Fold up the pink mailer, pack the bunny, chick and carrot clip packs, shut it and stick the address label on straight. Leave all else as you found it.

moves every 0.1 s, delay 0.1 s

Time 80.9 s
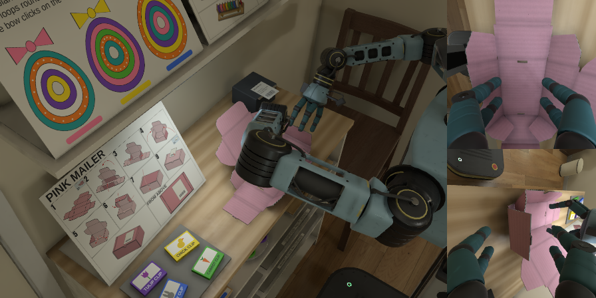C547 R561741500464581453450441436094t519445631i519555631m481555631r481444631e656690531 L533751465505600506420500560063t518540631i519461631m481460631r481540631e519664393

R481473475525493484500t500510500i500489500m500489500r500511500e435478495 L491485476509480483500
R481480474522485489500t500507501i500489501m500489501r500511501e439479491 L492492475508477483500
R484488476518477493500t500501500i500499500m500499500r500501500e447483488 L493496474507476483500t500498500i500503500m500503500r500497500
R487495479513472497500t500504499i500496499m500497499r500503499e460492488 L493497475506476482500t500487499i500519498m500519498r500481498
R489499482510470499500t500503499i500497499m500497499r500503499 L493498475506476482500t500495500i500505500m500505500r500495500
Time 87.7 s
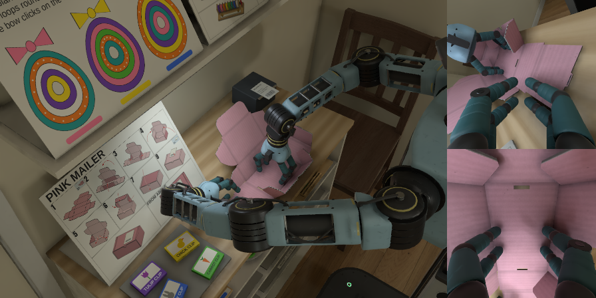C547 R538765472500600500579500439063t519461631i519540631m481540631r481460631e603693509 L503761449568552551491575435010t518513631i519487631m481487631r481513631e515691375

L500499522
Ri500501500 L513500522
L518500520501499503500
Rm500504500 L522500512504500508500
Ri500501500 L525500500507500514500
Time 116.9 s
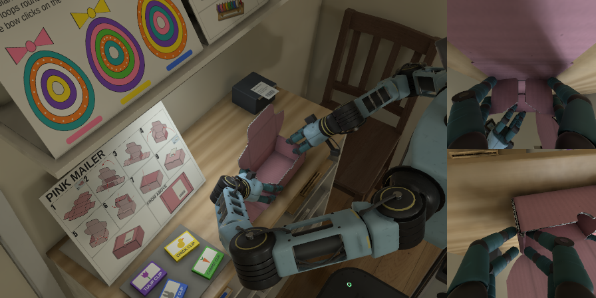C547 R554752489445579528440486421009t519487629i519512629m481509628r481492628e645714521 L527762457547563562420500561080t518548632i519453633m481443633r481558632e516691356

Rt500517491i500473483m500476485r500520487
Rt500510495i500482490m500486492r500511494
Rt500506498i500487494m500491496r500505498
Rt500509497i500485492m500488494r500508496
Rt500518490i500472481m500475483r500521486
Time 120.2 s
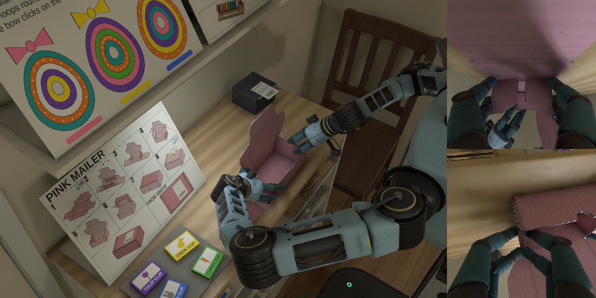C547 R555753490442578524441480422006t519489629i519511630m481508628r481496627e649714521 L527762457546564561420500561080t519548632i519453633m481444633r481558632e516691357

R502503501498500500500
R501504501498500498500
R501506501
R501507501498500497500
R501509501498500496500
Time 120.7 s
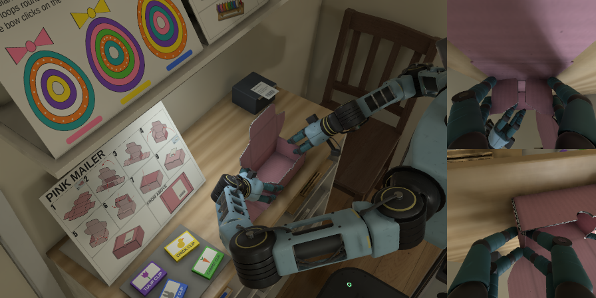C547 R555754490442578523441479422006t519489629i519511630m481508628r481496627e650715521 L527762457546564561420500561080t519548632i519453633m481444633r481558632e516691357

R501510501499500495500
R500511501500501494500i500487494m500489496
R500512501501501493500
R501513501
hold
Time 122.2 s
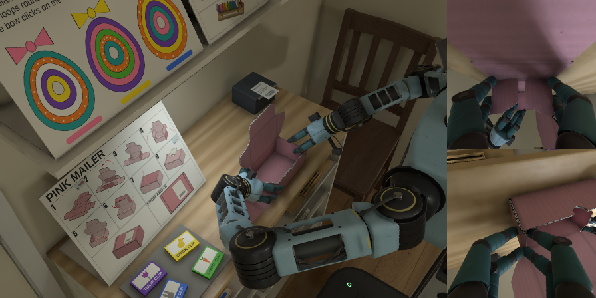C547 R555754490437576516443468424007t519489629i519512630m481509629r481497626e656716520 L527762457546564561420500561080t519548632i519453633m481444633r481558632e516691357

R501509501498500497500e502507494 Lt499481500i501532497m501535501r501464501
R501510501498500496500 Li501532497m501535501r501464501
R500512501499500495500i500485493m500487494r500505498 Lt499480500i501532497m501535501r501463501
R500513501500500494500i500486493m500488495 Li501532497m501535501r501463501
R500514501501501493500 Li501532497m501535501r501463501
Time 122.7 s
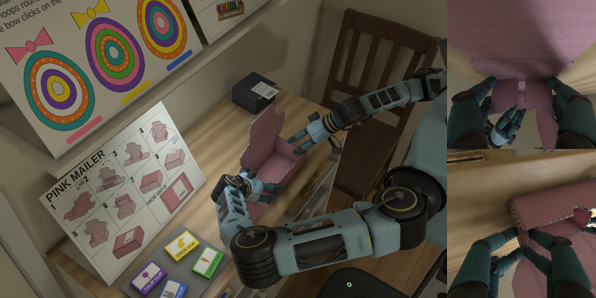C547 R555754490438577514443468425006t519489629i519511630m481509628r481497626e657717519 L527762457546564561420500560080t519548632i519453633m481444633r481558632e516691357

Li501532497m501535501r501463501
R501514501500501495500 Li501533497m501535501r501463501
Li501533497m501535501r501463501
Li501533497m502535501r501463501
Li501533497m502535501r502463501
Li502533497m502536501r502463501
Li502533497m502536501r502462501
Li502533497m502536501r502462501
L500500501500500500500t499479500i502533497m502536501r502462501
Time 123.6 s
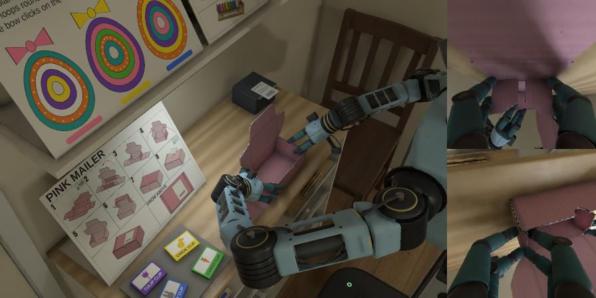C547 R555754490440579516442471424006t518489629i519511630m481509627r481497626e655718518 L527762457546564561420500560080t519549632i519453633m481444633r481558632e516691357

Li502533497m502536501r502462501
Li502533497m502536501r502462501
Li502533497m502536501r502462501
R501513501 L500500501500500500500i502533497m502536501r502463501
Li502533497m502536501r502463501
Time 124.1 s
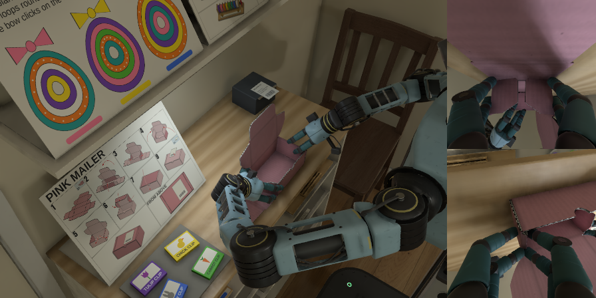C547 R555754490440579516442471424006t518489629i519511629m481510628r481498626e654718518 L527761457546565561420500560080t519548632i519453633m481443633r481558632e516691358

Li502533497m502536501r502463501
Rm500488496 Li502533497m502536501r502463501
Lt499485500i501524499m501525502r501474502
Lt500496500i500507500m500507501r500492501
Lt500501500i500499500m500499500r500501500
Lt500504500i500496500m500497500r500503500
Lm500497501r500503501
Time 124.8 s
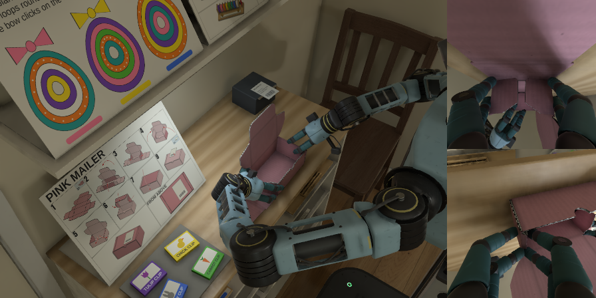C547 R555754490441579516442471424006t518489629i519511629m481510627r481498626e654718518 L527761457546565560420500560080t519549632i519452633m481442632r481559631e516691358

hold
L500501501t500502500i500497500m500500501
Lm500504500r500498500
Lt500508500i500492500m500503499
Lt500510499i500489498m500501498
Lt500510498i500488497m500499498r500499499
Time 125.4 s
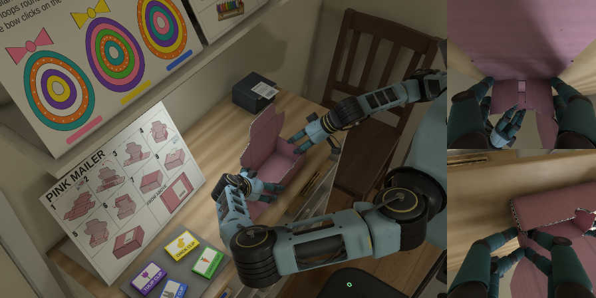C547 R555754490441579516441471424006t518489629i519511629m481510627r481498626e654718518 L527761457546565561420500560091t519555632i519448633m481441633r481561632e516691358

Lt500503499i500490497m500498498r500500499
Lt500502500i500495499m500496499r500502499
Li500499500
Lr500502500
hold
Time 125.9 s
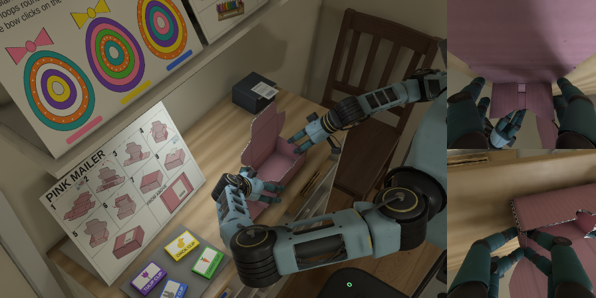C547 R555754491441579516441471424005t518489629i519510629m481510627r481498626e654718518 L527762457546565561420500560112t519564631i519435631m481437631r481562631e516691358

Lm500500501
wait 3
R500513500
R500514500499501496500
R500515500499501495500
R500516500500502494500
R499516499501503493500
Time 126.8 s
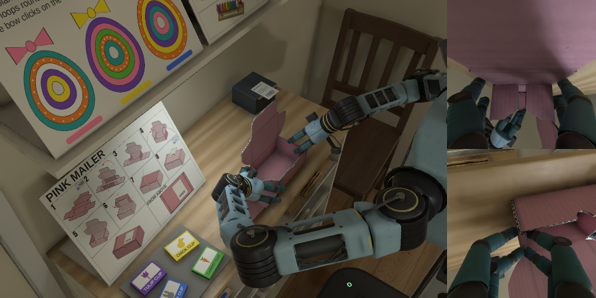C547 R555755491442580517440473425005t518489629i519510629m481510627r481497626e654718518 L527761457546565561420500560112t519564631i519436631m481437631r481564631e516691358

R499516499501504492500
R499516499501504491500
hold
hold
hold
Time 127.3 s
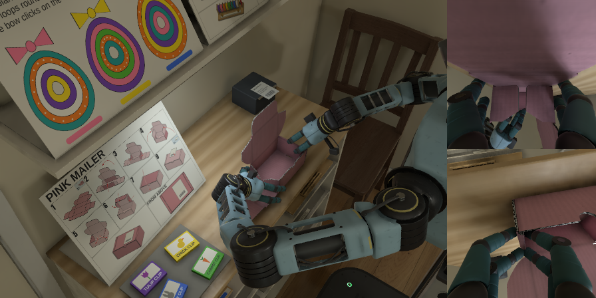C547 R555755491448583522436480426004t518488629i519509629m481510627r481497626e649720517 L527761457546565561420500560112t519564631i519436631m481437631r481564631e516691358

hold
hold
R500513499498500499500
R500510499498499501500
R501507500498498504500i500489496r500503499 Lr500499501
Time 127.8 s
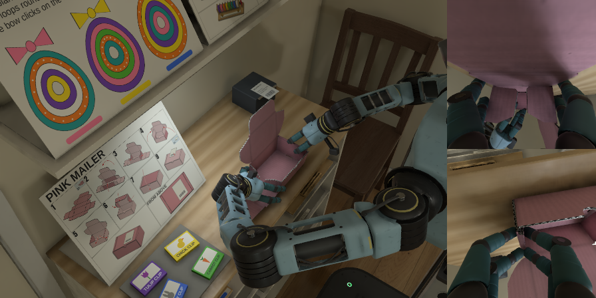C547 R555755491448582523436479426004t518488629i519509629m481510627r481497626e649720517 L527761457546565561420500560112t519564631i519436631m481436631r481564631e516691358

R501504500498497505500
R502501500498497507500t500506498i500490496m500490498 Lr500499500
R502499500498497508500i500490495e518500499 Lt500496500i500505500m500500499r500496500
Lt500496501i500508502m500507502r500493502
Lt500492503i500514504m500515504r500487504
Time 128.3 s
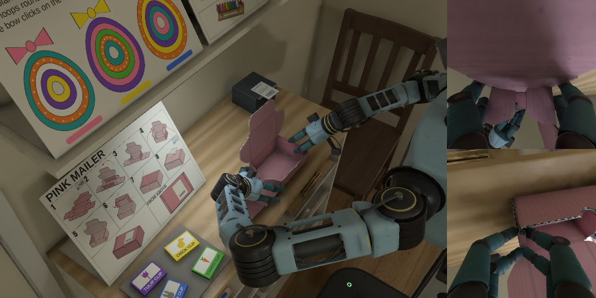C547 R555754491439577519441472424005t518488629i519509629m481507628r481496627e654719518 L527762457546565561420500560108t519562631i519438631m481435631r481562631e516691357

R501500499499500501500 Lt500489503i500518504m500521505r500482504
Li500516504
Lm500518504r500482504
hold
Li500515503r500485503
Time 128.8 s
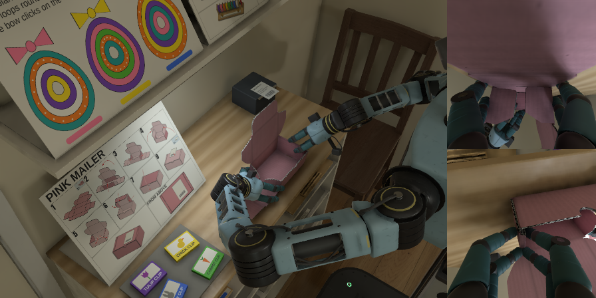C547 R555754491438576518442471424005t518488629i519509629m481507628r481495627e656719517 L527762457546565561420500560103t519560632i519441633m481438632r481559633e516691357

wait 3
L501501499
L501501498502500499500
L500501497
L500501498502500499500
Rt500508498i500489495m500489496r500507498
hold
hold
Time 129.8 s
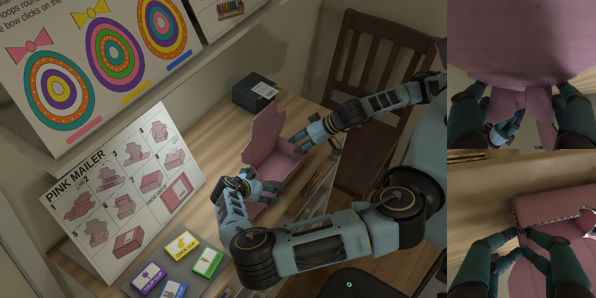C547 R555754491438576518442471424005t518488629i519509630m481507628r481495627e656719517 L527762457547563562420500560103t519560632i519441633m481438632r481559633e516692356

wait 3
L501500498
Ri500488494m500488494r500506496
hold
hold
Lt500493502i500511502m500513503r500489502
Lt500498501i500504501m500504501r500496501
Lt500501500i500499500m500499500r500501500
L500497499t500503500i500497500m500497500r500503500
L500494499t500503500i500496500m500496500r500503500
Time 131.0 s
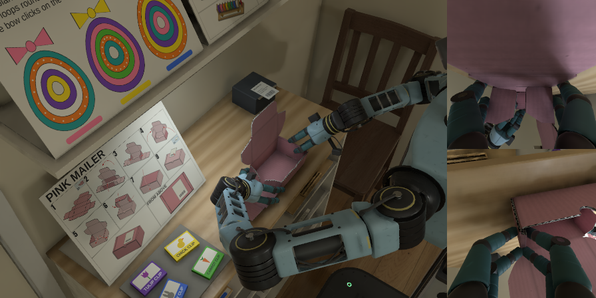C547 R555754491438576518442471424005t518488630i519509630m481507629r481495627e656719517 L527762457547563562420500560107t519562632i519440632m481437632r481562632e516692356

L501491499
L501489500m500499500
L501492500
L501495500
hold
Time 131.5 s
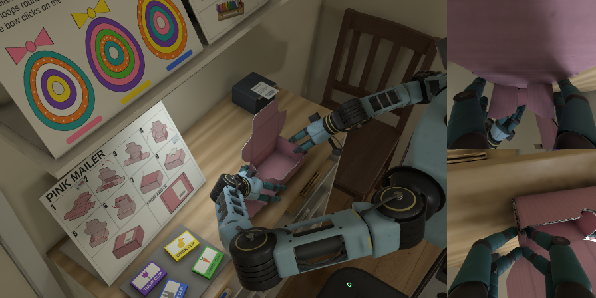C547 R556754491438576518442471424005t518488630i519509630m481507628r481495627e656719517 L527759457547563562420500560112t519565632i519436632m481434632r481564632e516690355

Li500499499m500501500
Lt500495501i500507501m500509502r500493502
Lt500489503i500516504m500517504r500484504
Lt500486503i500521504m500522504r500478504
Lm500520504r500480504
Lm500520504
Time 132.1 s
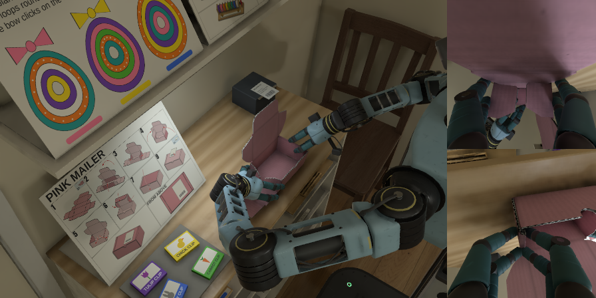C547 R556754491438576518442471424005t518488630i519509630m481507628r481495627e656719517 L527759456547563562420500560101t518560633i519443634m481439633r481560633e516690355

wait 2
L501501500
hold
L501503500
L501504500
L501507500
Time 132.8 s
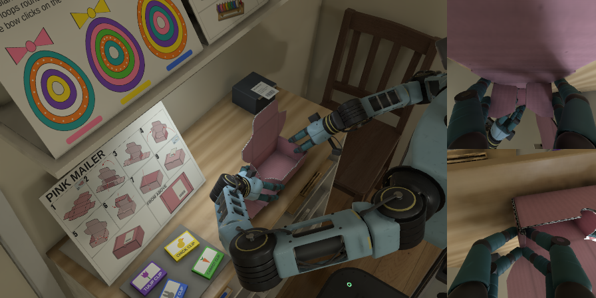C547 R555754491438576518442471424005t518488630i519509630m481507628r481495627e656719517 L527759456547563562420500560101t518560633i519443634m481439633r481560633e516690355

L501507500
L501507500
Ri500489495m500487493
hold
hold
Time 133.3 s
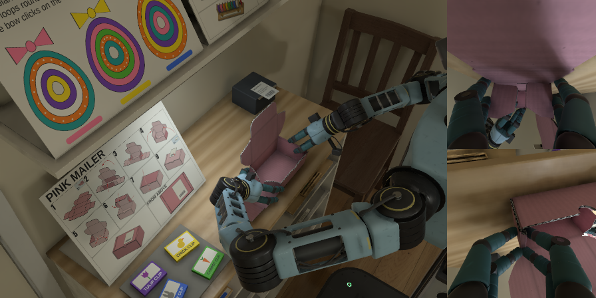C547 R555754490438576518442471424005t518488630i519509630m481507628r481495627e656719517 L527762456547562562420500560101t518560633i519443634m481439633r481560633e516692356

hold
Lt500495502i500508502m500510503r500491503
Lt500501500i500501500m500499500r500501500
L502499500t500501500i500498500m500498500r500501500
L502495500
L501492500t500499500i500501500m500501500r500499500
L501490500i500501500
L500492500r500498500
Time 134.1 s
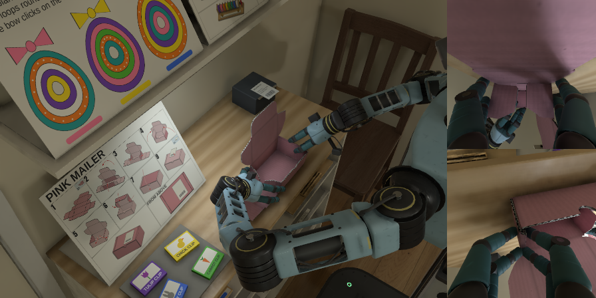C547 R556754491438576518442471424005t518488630i519509630m481507628r481495627e656719517 L527761456547563562420500560104t518562633i519441634m481437633r481563633e516691355

Rm500490496 Lt500498501r500498501
Li500501501r500498501
Li500502501m500502501r500498501
Lt501498500i500503500m500506501r500494501
Lt501491502i500514502m500517504r500484503
Lt500485503i500523503m500525504r500475504
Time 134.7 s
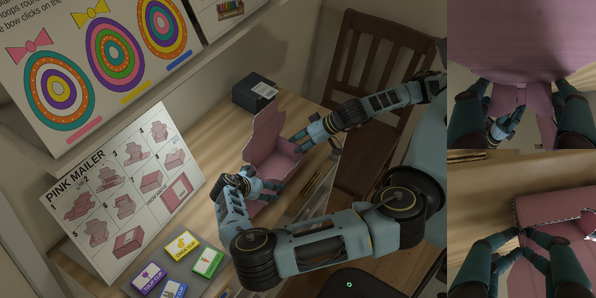C547 R556754491438576518442471424005t518488630i519509630m481507628r481495627e657719517 L527759456547563562420500560103t518561633i519442634m481439633r481561633e516690355

hold
hold
Lm500524504
L502501500
L501504500
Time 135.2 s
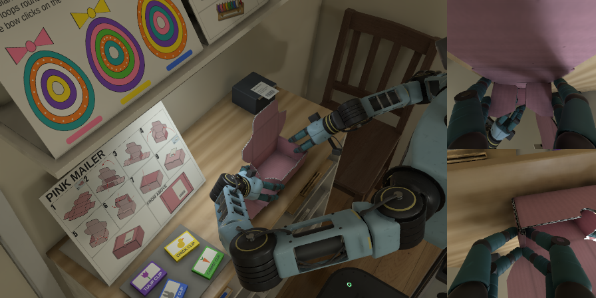C547 R556754491438576518442471424005t518488630i519509630m481507628r481495627e656719517 L527759456547563562420500560100t518559633i519444634m481440633r481560633e516690355

L501506500
L501508500
L502508500
L502506500
L502504501
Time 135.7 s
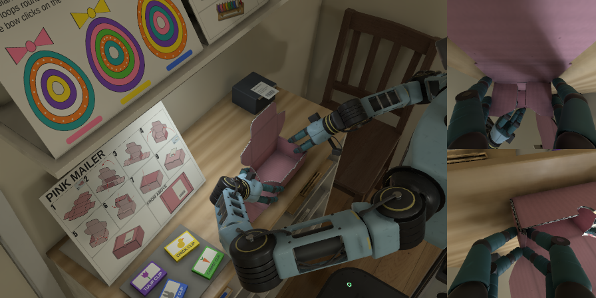C547 R555754491438576518442471424005t518488630i519509630m481507629r481495627e656719517 L527761456547563562420500560096t517557634i519445634m481441633r481560633e516692356

hold
hold
Li500520502
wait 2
R501503501498500500500 Lt502491501i500517502m500518502r500479503
R501505501498500499500 Lt502492501i500516502m500516502r500481503
R501507501497500498500 Li500514502m500515502r500482503
